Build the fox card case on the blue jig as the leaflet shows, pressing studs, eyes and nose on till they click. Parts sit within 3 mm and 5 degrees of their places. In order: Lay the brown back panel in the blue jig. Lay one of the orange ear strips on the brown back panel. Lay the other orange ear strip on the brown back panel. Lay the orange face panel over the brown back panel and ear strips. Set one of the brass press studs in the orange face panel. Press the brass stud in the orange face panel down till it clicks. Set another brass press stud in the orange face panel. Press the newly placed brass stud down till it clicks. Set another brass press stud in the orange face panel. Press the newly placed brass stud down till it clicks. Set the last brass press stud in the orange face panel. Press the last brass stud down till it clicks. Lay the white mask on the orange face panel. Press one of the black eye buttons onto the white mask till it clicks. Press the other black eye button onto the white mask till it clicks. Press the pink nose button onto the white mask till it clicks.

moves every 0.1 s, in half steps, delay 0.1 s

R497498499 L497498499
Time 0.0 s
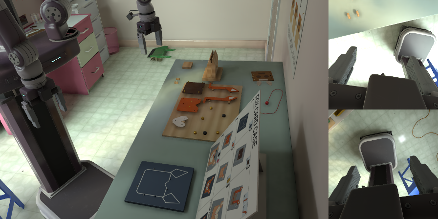C536 R389637440500600500437500423094e363515450 L471632545499600500436500423094e431518543

B504500500
B514499499
R499500498 B527498498
L504500494 B540497496
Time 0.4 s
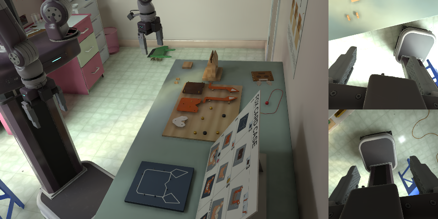C536 R392636437500600500437500423094e367515446 L474631542500600500436499423094e435518539

B551496495
B558495495
B560495495
B560495495
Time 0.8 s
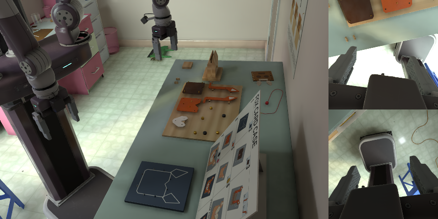C536 R409637419500600500435500424094e383515430 L492632523499600500435500424094e451518521

B555496495
B548497496
B538497497
B525498498
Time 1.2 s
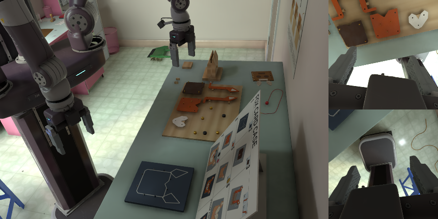C536 R422637404499600500435500424094e396515415 L507632507499600500434500425094e466518506

hold
hold
hold
hold
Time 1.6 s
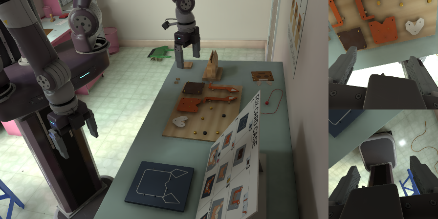C536 R423636403500600500434500424094e398515413 L508631505499600500434500425094e468518504

hold
hold
hold
hold
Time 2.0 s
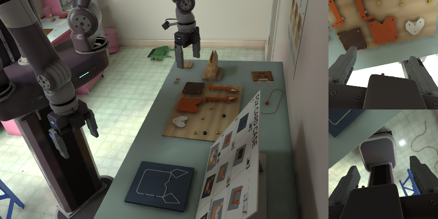C536 R424637402500600500434500425094e398515413 L509632505499600500434500425094e468518504

hold
R483498498 L498506508500510500500
R471498493 L501518515500522500500
R455496488 L503530526500532500500
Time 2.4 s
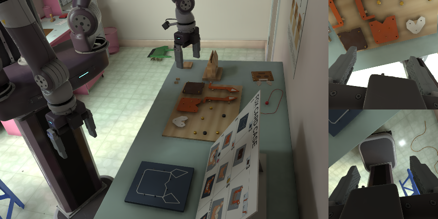C536 R421636402500600500434500425094e397515413 L509634506499600500429499430094e470519505

R441494488 L503538535500536500500
R435494490 L502546542501536497500
R440496489 L503550544501536497500
R451496490 L504552546502536499500
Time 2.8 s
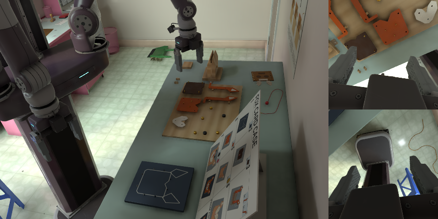C536 R409636399500600500434501425094e390512411 L510643514499600500413499451094e475526510

R464498492 L505552547502536499500
R479498495 L505552547501538497500
L505552547501538497500
L505552547502536499500
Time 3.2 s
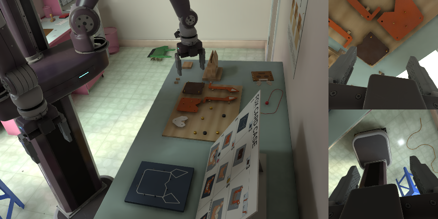C536 R405635398500600500434500425094e388511410 L512654524500600500403500476094e481535517

L505552547502536499500
L505552547501538497500
L504550546501538497500
L504546541502536499500
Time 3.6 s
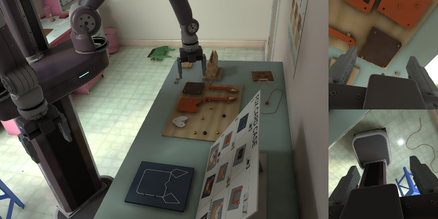C536 R405635398500600500434500425094e388511410 L514666534500600499400500503094e485546524

L504540537502536499500
L502532529502532499500
L500524521502526499500
L500512513501516497500
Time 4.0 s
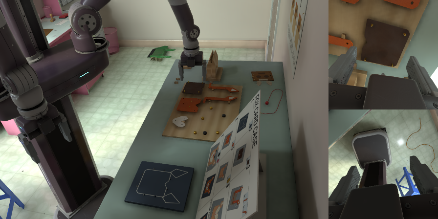C536 R405635398500600500434500425094e388511410 L515673540499600500403499526094e486553529

L499504507501508497500
hold
hold
L499498498500500500500
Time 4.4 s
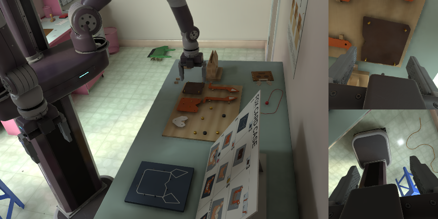C536 R405635398500600500434500425094e388511410 L515674541500600500404500529094e486554529

hold
L498498501
hold
hold
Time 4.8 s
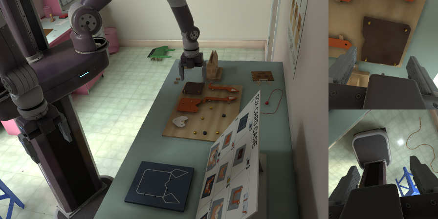C536 R405635398500600500434500425094e388511410 L515674541500600500404500529094e486554529

R495498498 L497496499
hold
L496496500
hold
R497500499 L497498499
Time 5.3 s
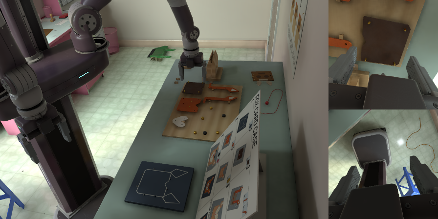C536 R404635398500600500434500425094e387511410 L515674541500600500404500529094e486554529

hold
L498506496
L497520490
L496528488
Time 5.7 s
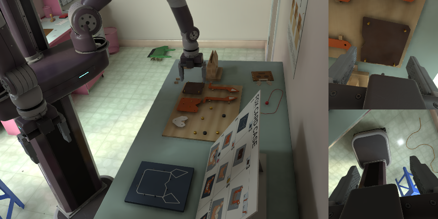C536 R404635398500600500434500425094e387511410 L515676540500600500404500529094e487555529

L497528490
L496524493
L498520496
L497516499
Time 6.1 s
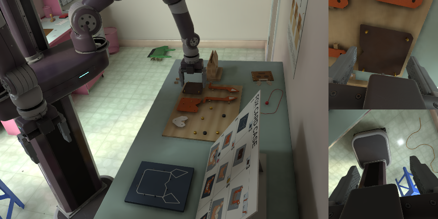C536 R405635398500600500434500425094e387511410 L514682539500600500404500529094e488560529

L498510501
L497506499
L497502499
hold
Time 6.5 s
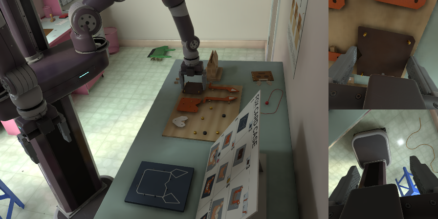C536 R404635398500600500434500425094e387511410 L514684539500600500404500529094e489562529

L498498501500500500489
hold
hold
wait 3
L497482495
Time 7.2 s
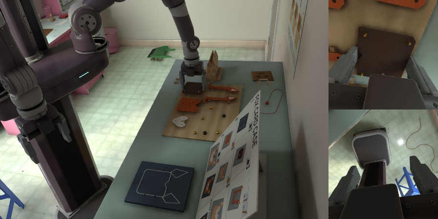C536 R404635398500600500434500425094e387511410 L514684539500600500404500529091e489562529

L493464488
L485458460
L476464431
L468472408
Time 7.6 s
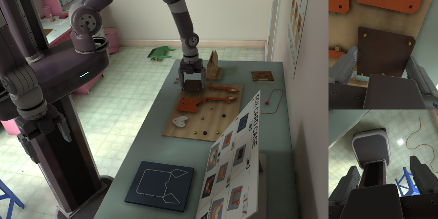C536 R404635398500600500434500425094e387511410 L513678533501600500404500529091e488554523

L465478398
L462484391
L462486391
L461488389
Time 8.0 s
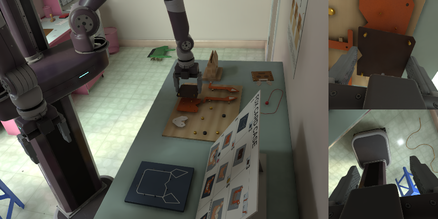C536 R405635398500600500434500425094e387511410 L506673512500600501404500529091e487548508

L461492389
L461494389
L461496387497498499500
Re498500501 L462496388e486496407
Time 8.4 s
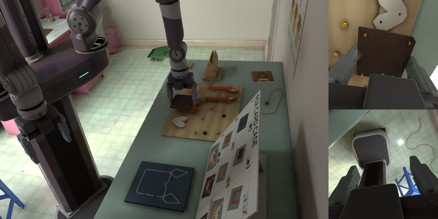C536 R404635398500600500434500425094e387511410 L498672490500600501404500529091e484546489

L461498389498500501500e484498407
Re500500500 L461498389e475500404
Re498500501 L462500388e467502406
L466500387
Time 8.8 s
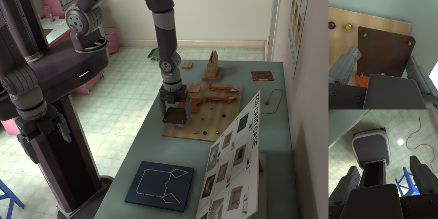C536 R404635398500600500434500425094e387511410 L490672467500600500404500529091e480546470

L466502387
L464502388
L462504388
L461506387
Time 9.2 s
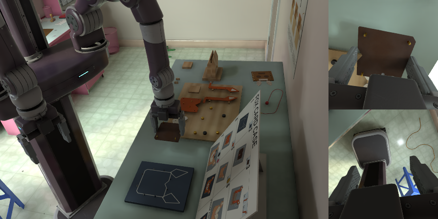C536 R404635398500600500434500425094e387511410 L483673445501600501404500529091e470548453

L461510389
L463512390496498502500
L462514393
L465516401
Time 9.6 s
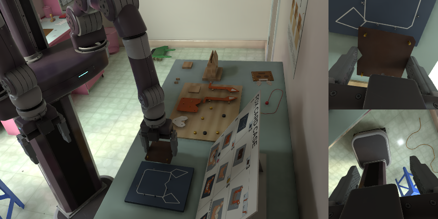C536 R404635398500600500434500425094e387511410 L475675422500600501404500528091e460553441

L469518414
L477518433
L483516452
R499498503 L491510471
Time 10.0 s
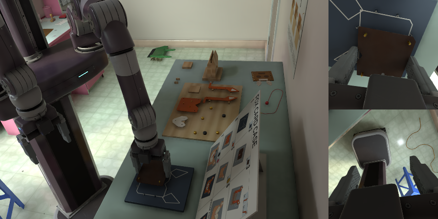C536 R404635398500600500434500425094e387511410 L470679406500600500404500528091e454561434

L495506487
hold
hold
L500498500
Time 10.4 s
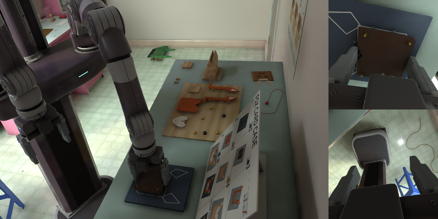C536 R404635398500600500434500425094e387511410 L469680403500600500404500528091e454562434

hold
hold
L502502504
L505506504
L505508504
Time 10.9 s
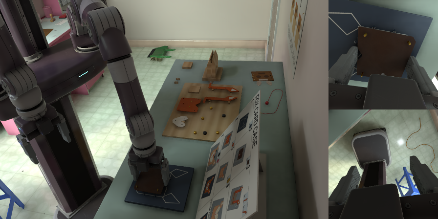C536 R404635398500600500434500425094e387511410 L469681403500600500404500528091e454563434

L506508503500498500500
L505508504
L501508502
L498508501
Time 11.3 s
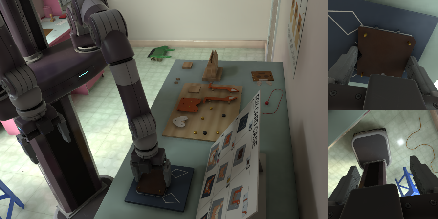C536 R404635398500600500434500425094e387511410 L470683403500600500404500527091e455565434

L498510501
L499510503
hold
L498498501
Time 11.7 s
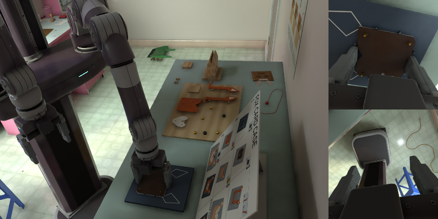C536 R404635398500600500434500425094e387511410 L470685403500600500404500527091e455567433

hold
hold
hold
hold
hold
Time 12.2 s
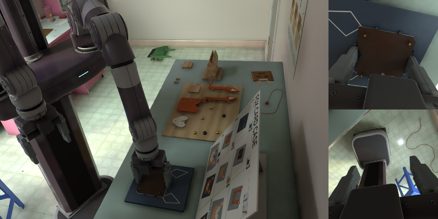C536 R404635398500600500434500425094e387511410 L470685403500600500404500527091e455566434

L500498500500500500510
hold
L501490502
L501474506
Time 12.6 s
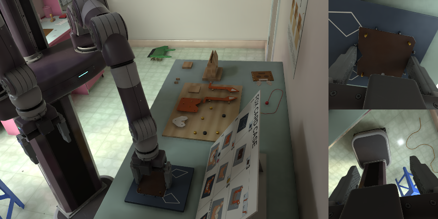C536 R404635398500600500434500425094e387511410 L470684403500600500404500527094e455566434

L510462522500496500500
L525458546500484500500
L540464569500474500460
L551472586500466500460
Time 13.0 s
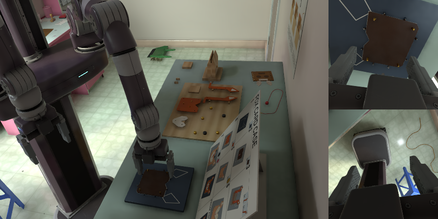C536 R404635398500600500434500425094e387511410 L475676411500600499402500517080e459557438

L556476595500462500460
L556480599502462499482
L556486599502462499500
L558488598502462499500
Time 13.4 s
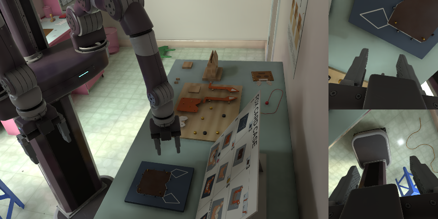C536 R404635398500600500434500425094e387511410 L487672430501600499400501491054e469550450

L557490601503460501500
L557492601501460502500
L556494599500460500500
L558496598502462499500
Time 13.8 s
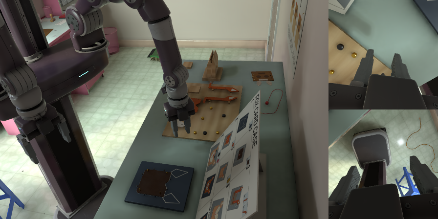C536 R404635398500600500434500425094e387511410 L499671451500600499407499463036e479548464

L556496599502462499500
L556498599502462499500
L556500599502460499500
L557502601502460499500
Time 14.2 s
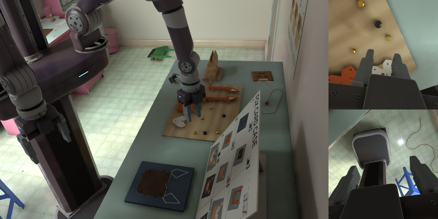C536 R404635398500600500434500425094e387511410 L511671471500600499421499439036e487548479

L557504601502462499500
L559504600502462499500
L558508598502460499500
L556512599502460499500
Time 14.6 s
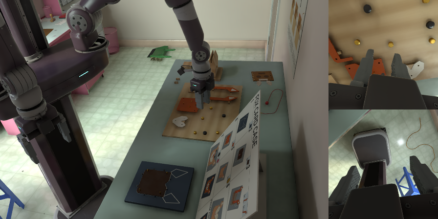C536 R404635398500600500434500425094e387511410 L523672491500600499441499420036e492552495

L553514594502460499500
L547516582502460499500
L538518566502464499500
L527518549502470499500
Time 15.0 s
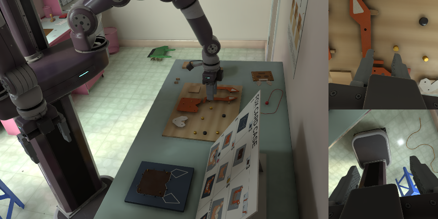C536 R405635398500600500434500425094e387511410 L533676507500600499465499406036e496560506

L515514533502480499500
L506506515502490499500
hold
hold
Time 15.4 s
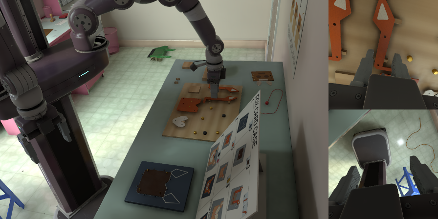C536 R404635398500600500434500425094e387511410 L536678512500600500474500403036e496563509

L501508502499504498500
L502520504499506498500
L500524504
L499520503
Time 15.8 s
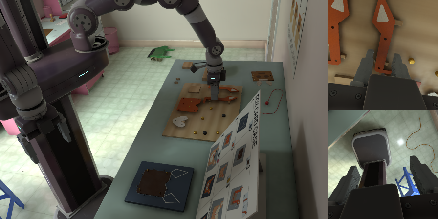C536 R404635398500600500434500425094e387511410 L536681512500600500471500404036e497566509

L498514501
L497506499
L497502499
hold
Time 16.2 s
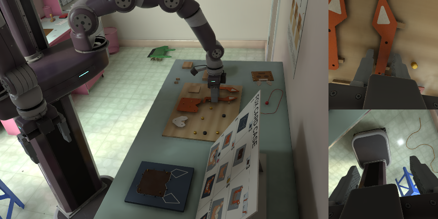C536 R404635398500600500434500425094e387511410 L536684512500600500471500404036e497569509

hold
L498498501500502500474
hold
hold
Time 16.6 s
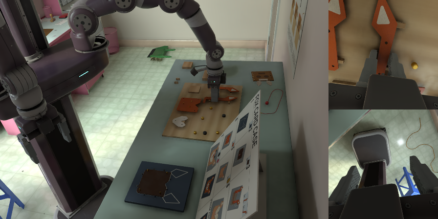C536 R404635398500600500434500425094e387511410 L536684512500600500471500404018e497569509

hold
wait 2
L495480496
L492464489
L477456467
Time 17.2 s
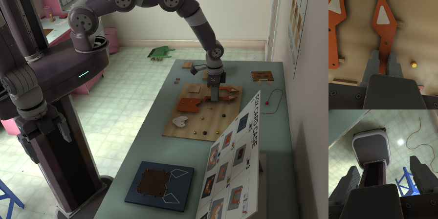C536 R405635398500600500434500425094e387511410 L536681511501600500471500404018e497565509

L461462441
L450468420
L442476409
L437482405
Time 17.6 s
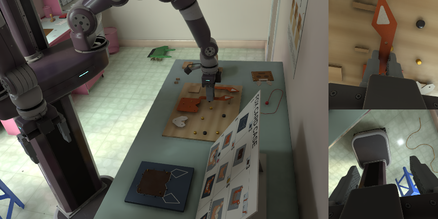C536 R404635398500600500434500425094e387511410 L526674497501600500471500404018e494555498

L436486403498498501500
L438488402
L438492402
L438494402
